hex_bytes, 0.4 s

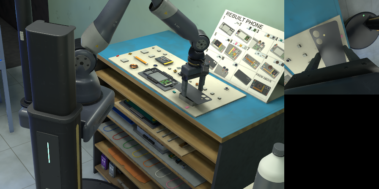R 253 819 1437, 1 100 0, -84 1 -55, 77. Base. Camera 879, 3 51 86, 100 -6 0

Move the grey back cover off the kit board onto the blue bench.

9717A57E27FD7FDB6C57A800800800
